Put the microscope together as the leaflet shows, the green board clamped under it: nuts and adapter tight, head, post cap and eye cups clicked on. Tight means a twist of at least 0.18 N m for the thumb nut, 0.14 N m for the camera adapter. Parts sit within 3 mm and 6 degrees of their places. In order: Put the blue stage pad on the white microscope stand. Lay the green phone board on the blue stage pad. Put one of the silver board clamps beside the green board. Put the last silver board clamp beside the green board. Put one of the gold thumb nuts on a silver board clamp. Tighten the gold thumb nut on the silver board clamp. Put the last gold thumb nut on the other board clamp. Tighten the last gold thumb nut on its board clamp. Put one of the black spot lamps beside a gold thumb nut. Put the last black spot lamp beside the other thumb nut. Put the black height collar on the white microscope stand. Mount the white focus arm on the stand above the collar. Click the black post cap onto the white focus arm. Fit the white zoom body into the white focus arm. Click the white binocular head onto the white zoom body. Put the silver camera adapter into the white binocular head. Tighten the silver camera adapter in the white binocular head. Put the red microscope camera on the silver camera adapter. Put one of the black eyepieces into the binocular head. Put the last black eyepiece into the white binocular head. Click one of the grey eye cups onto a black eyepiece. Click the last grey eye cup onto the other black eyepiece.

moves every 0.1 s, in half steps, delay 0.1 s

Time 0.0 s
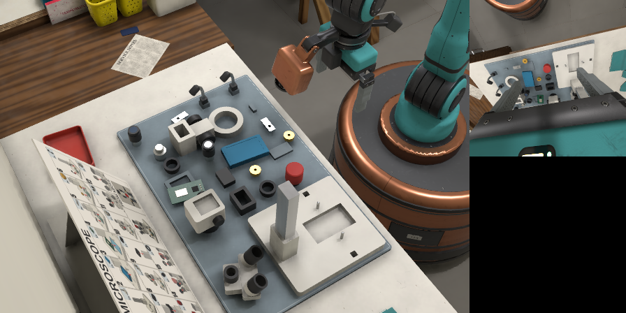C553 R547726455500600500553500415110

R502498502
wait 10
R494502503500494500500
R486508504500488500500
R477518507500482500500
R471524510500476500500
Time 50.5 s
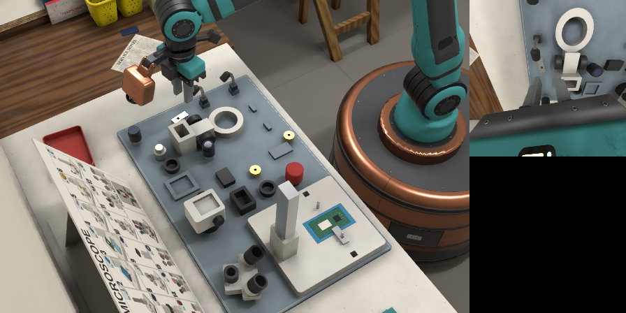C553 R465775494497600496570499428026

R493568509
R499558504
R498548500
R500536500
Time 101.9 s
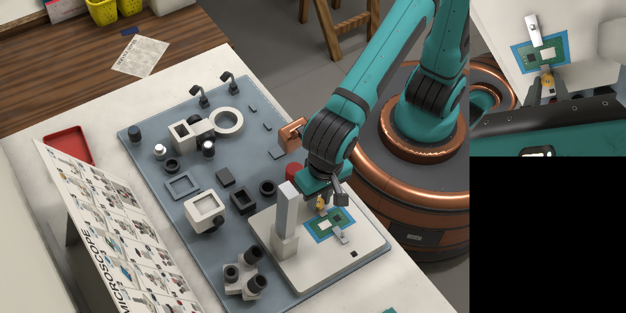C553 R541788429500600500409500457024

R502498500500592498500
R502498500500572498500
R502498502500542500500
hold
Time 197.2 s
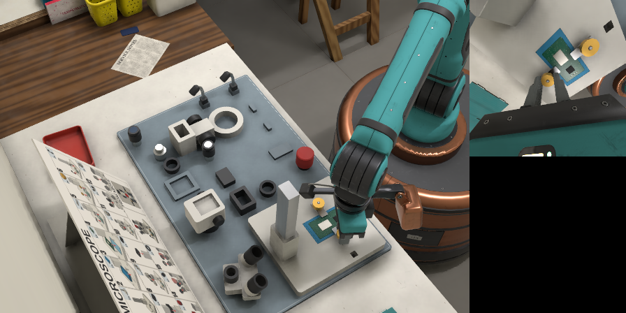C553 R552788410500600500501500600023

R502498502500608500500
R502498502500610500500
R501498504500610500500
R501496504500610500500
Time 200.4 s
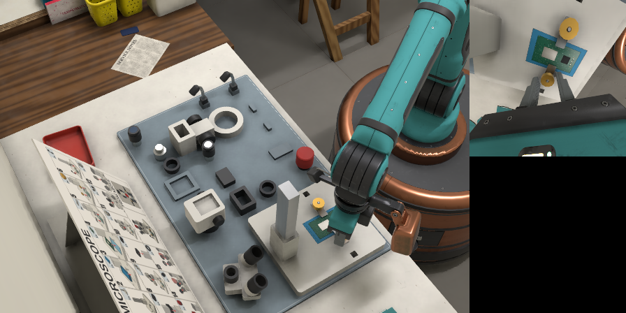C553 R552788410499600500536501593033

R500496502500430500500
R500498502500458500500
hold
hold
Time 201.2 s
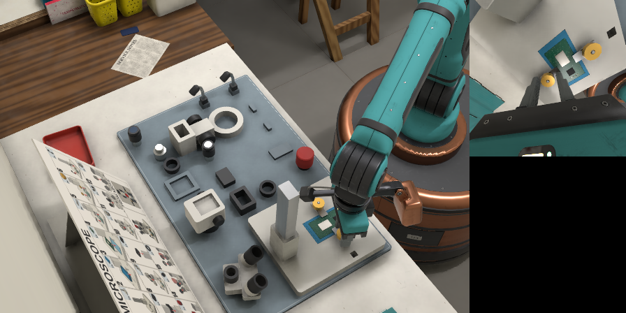C553 R552788410499600500487500599030

hold
R500496502500506500500
R500496502500528500500
R500496502500554500500
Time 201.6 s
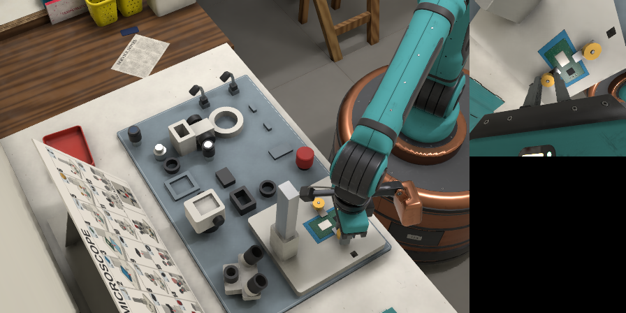C553 R552788410500600500489500599024

R500496502500580500500
R500496500500596500500
R500496500500606500500
R500496502500610500500
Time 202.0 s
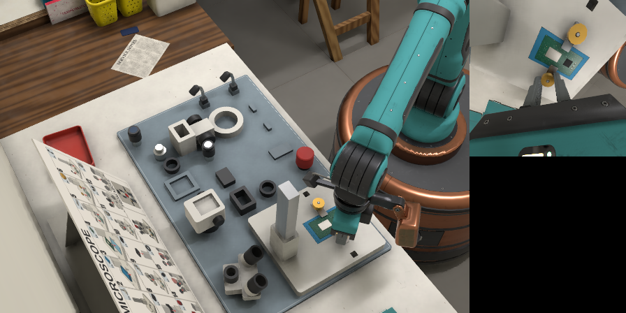C553 R552788410500600500537500593024

R500496502500610500500
R500494502498610500500
R500496502498608500500
R500496502498606500500
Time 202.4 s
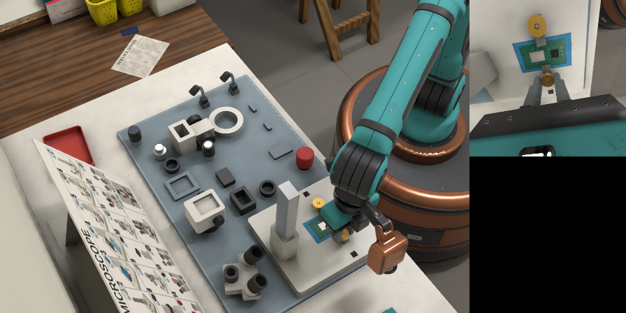C553 R552788410500600501587500550024

R500494502500590500500
R500494502500570500500
R502494502500542500500
hold
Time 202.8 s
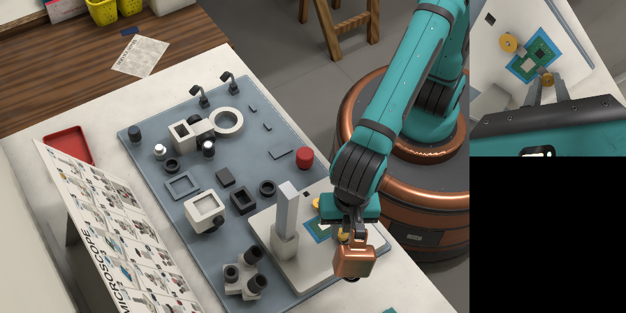C553 R552788410500600501600500500024

hold
hold
R500494502500528500500
R501496504500552500500
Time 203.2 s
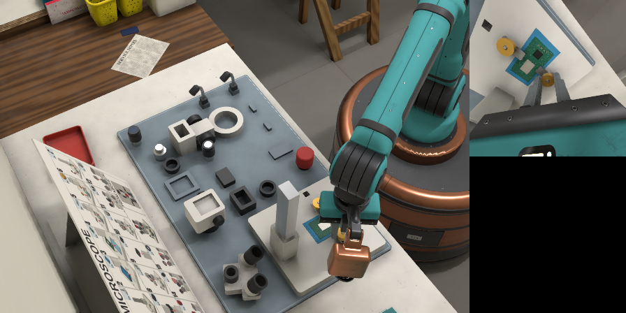C553 R552788410500600501600500494024

R501496504500552502500
hold
hold
R501496504500500500500
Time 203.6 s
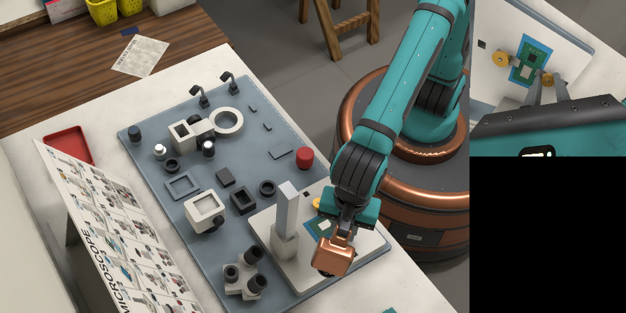C553 R552788410500600500595500469024

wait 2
R501496504500528500500
R501496504500552500500
R501496504500552500500
hold
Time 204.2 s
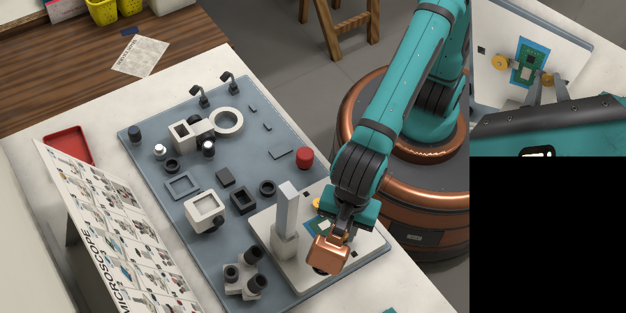C553 R552788410500600500590500457024

hold
hold
hold
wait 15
R501496504500500500514
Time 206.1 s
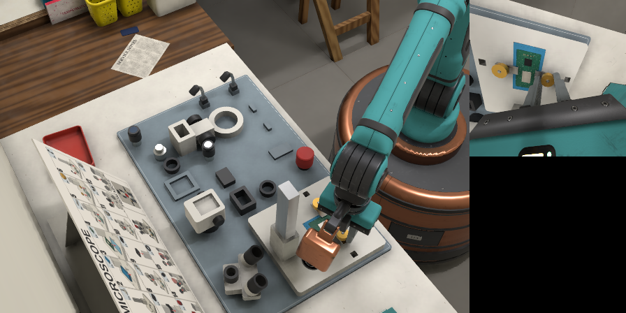C553 R552788410500600500584500446024

R501496504500500500509
hold
hold
R500498502500492500500
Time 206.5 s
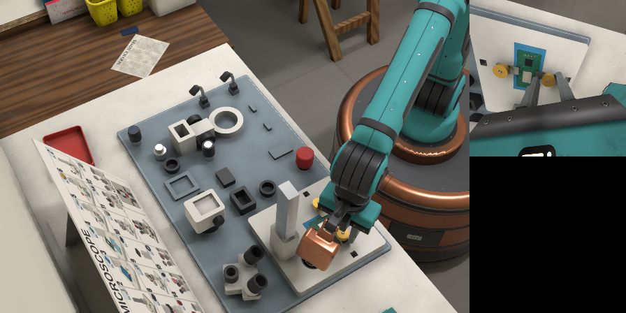C553 R552788410500600500584500446033

R502498502500466500500
R502498502500434500500
R502498502500404500500
R500496502500388500500
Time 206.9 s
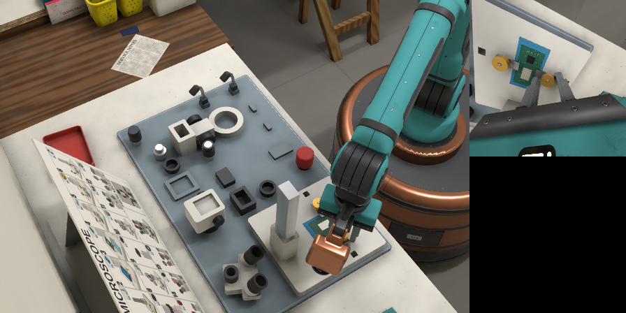C553 R552788410500600501595500468033

R500496502500380500500
R500496502500378500500
R500498502500378498500
R500498502500384498500
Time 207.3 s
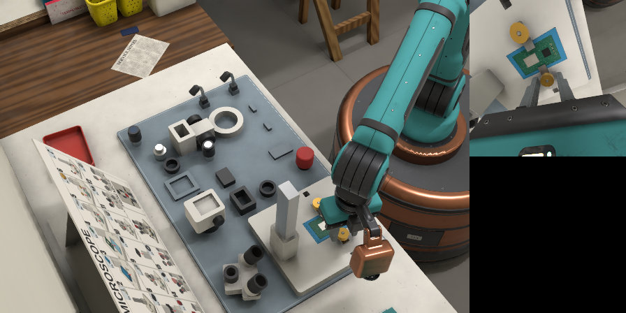C553 R552788410499600501592501539033

R500498502500404498500
R500498502500428500500
R500498502500460500500
hold
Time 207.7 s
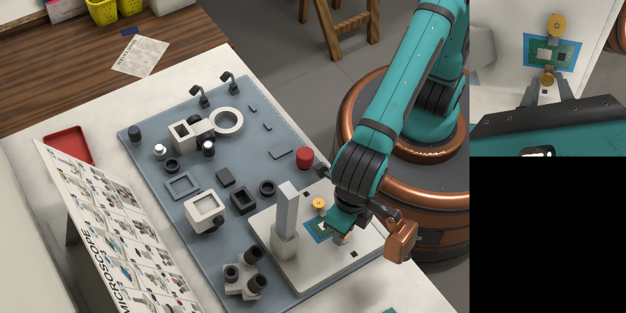C553 R552788410499600500557500582033

hold
R500496502
hold
R500496502500500500467
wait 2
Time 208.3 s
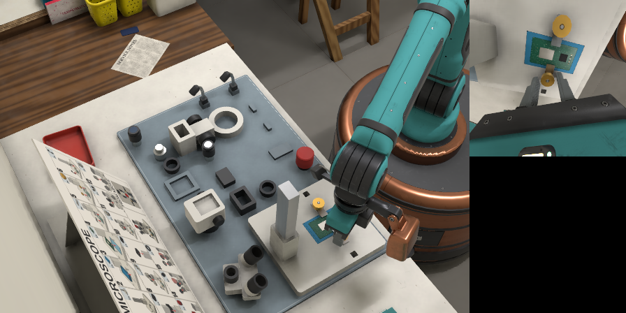C553 R552788410500600500554500584033

hold
R502498502500508500500
R502496502500532500500
R502496502500550500500
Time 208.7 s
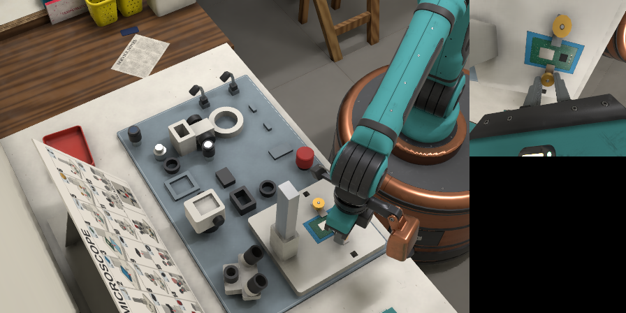C553 R552788410500600500555500584024

R502496502500544500500
hold
hold
hold
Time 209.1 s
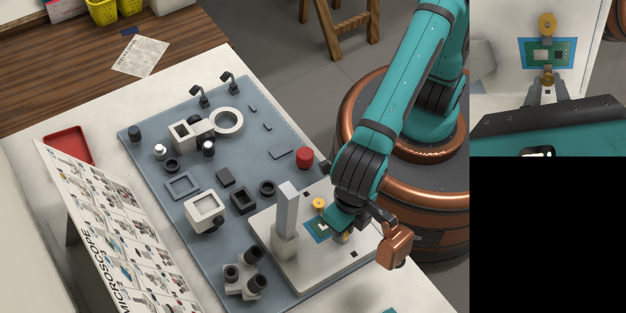C553 R552788410500600501572500569024

hold
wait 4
R502496502498504500500
R502496502498520500500
R502496502498536500500
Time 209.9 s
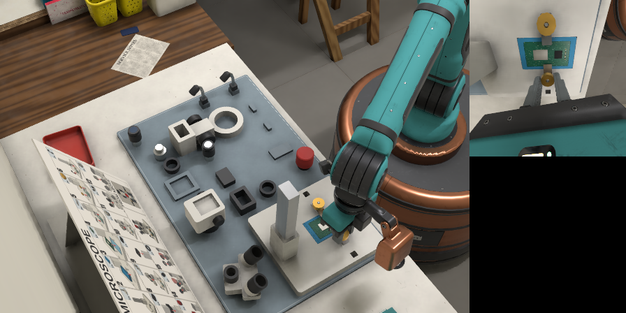C553 R552788410500600501573500568024

R502496502500534500500
hold
hold
hold
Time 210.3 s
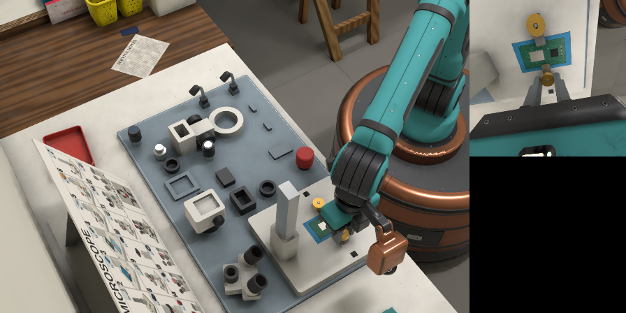C553 R552788410500600501583500555024

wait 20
R502496502500504500500
R502496502500524500500
R502496502498544500500
R501496504498542500500
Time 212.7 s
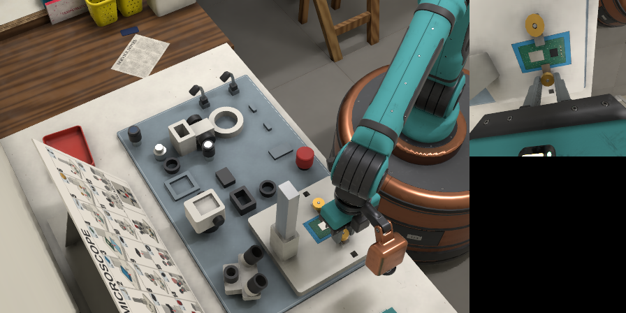C553 R552788410499600501585500552025

R501496504
hold
hold
hold
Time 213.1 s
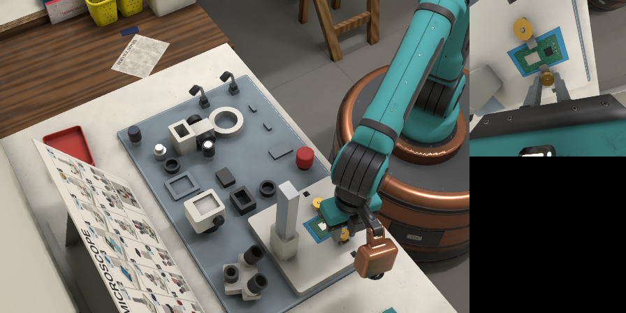C553 R552788410499600500593501536024

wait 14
R501496504500528500500
R501496504500550498500
R501496504500550498500
hold
hold
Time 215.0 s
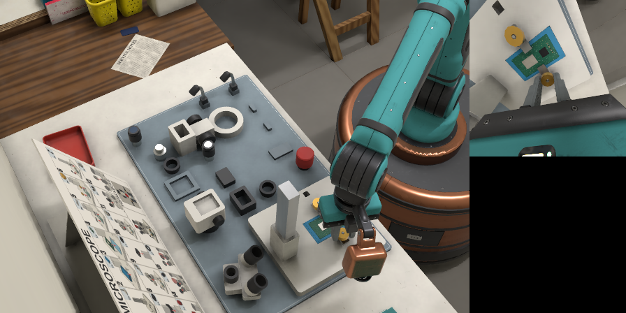C553 R552788410500600500599500515024

hold
hold
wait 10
R502496502500512500500
R502496502500524500500
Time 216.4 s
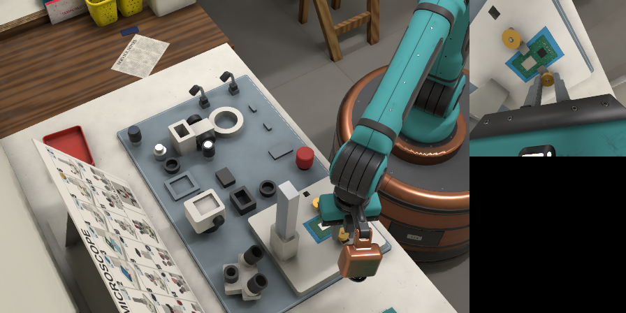C553 R552788410500600500599500512023

R502496504500524500500
hold
hold
hold
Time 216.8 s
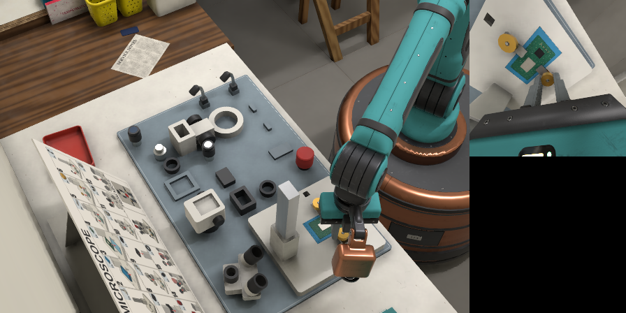C553 R552788410500600500600500502023

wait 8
R502496504500502500500
hold
R502496504500502500515
R502496504500502500513
hold
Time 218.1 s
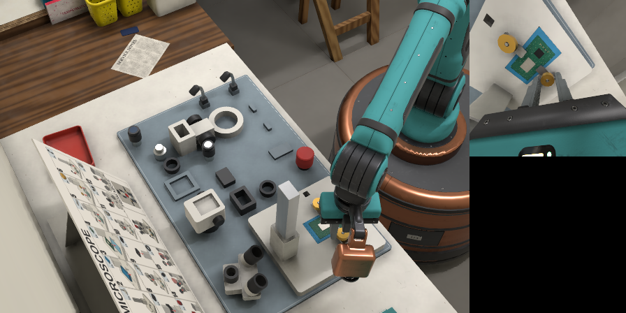C553 R552788410500600500600500501038

hold
hold
hold
hold
hold
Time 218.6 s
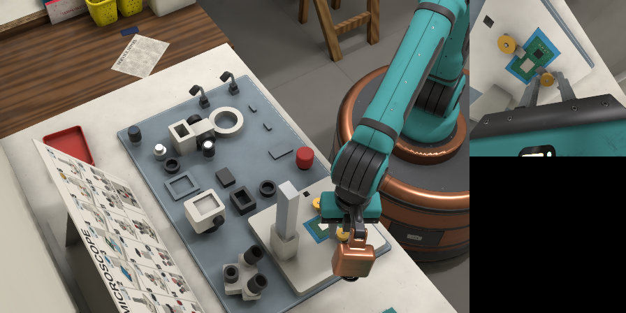C553 R552788410500600500600500500036

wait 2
R500484502
R500468502500500500505
R500448502
R501434504
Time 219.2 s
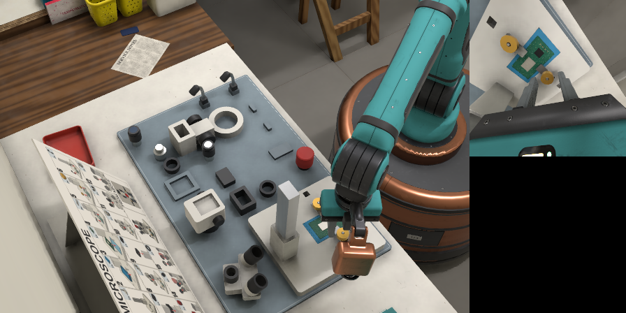C553 R552785410500600500600500500041

R499426522
R494426545
R490440578
R487458601500500500503
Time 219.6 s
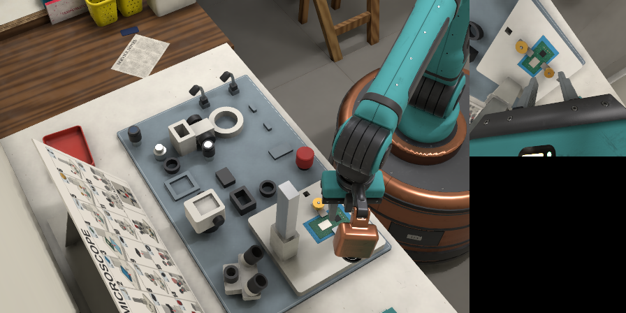C553 R551773414500600500600500500041

R483470619
R478474626500504500500
R472476629500508500496
R466480625502514500500
